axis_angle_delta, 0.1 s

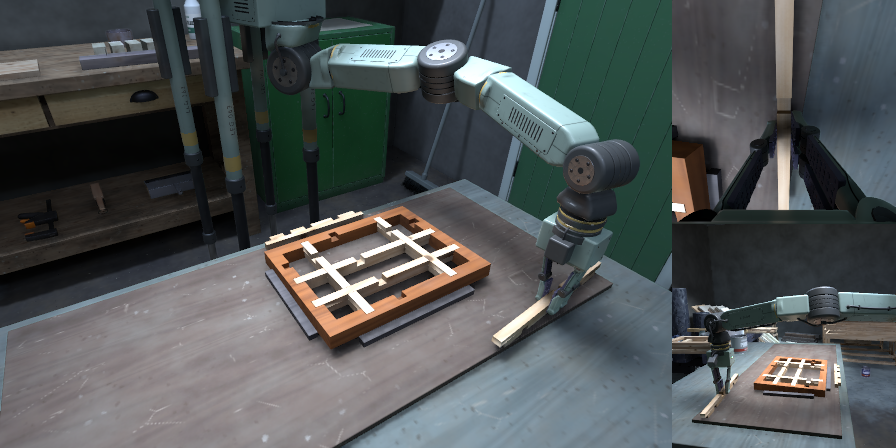R 916 -37 37, 0 0 -100, 99 -14 0, 15. Base. Camera 1028 -672 538, -59 59 -55, 71 71 0

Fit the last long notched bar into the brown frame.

position: 0.0 0.0 1.0; gripper: 0.0
base: 0.0 0.0 0.0
